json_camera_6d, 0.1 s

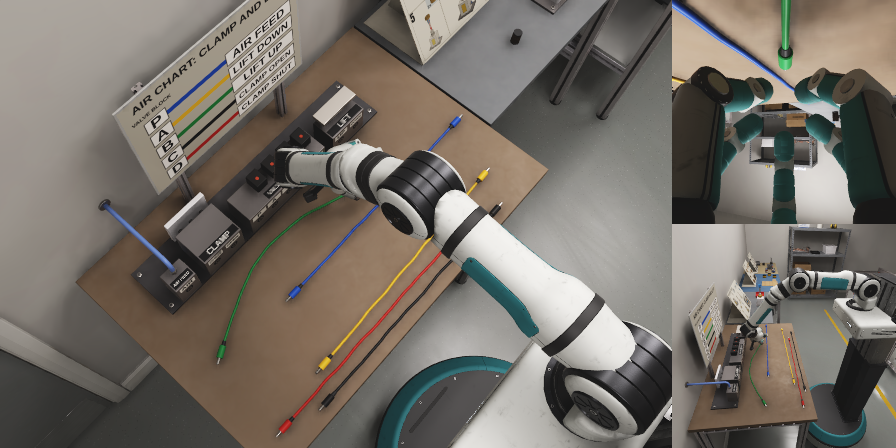R 81 -118 1501, 65 -4 76, 23 -94 -25, 38, tips 0 -27 147, 26 -8 146, 16 22 146, -15 21 146, -25 -8 146. Base. Camera 2264, 0 -38 -93
{"arm": {"position": [0.081, -0.118, 1.501], "rotation": [-0.724, -0.342, 0.599, 0.235, -0.939, -0.252], "gripper": 0.038, "thumb": [0.000, -0.027, 0.147], "index": [0.026, -0.008, 0.146], "middle": [0.016, 0.022, 0.146], "ring": [-0.015, 0.021, 0.146], "little": [-0.025, -0.008, 0.146]}, "base": [0.000, 0.000, 0.000]}

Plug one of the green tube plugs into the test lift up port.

{"arm": {"position": [0.081, -0.117, 1.503], "rotation": [-0.724, -0.342, 0.599, 0.235, -0.939, -0.252], "gripper": 0.038, "thumb": [0.000, -0.027, 0.147], "index": [0.025, -0.008, 0.146], "middle": [0.016, 0.022, 0.146], "ring": [-0.016, 0.021, 0.146], "little": [-0.025, -0.008, 0.146]}, "base": [0.000, 0.000, 0.000]}
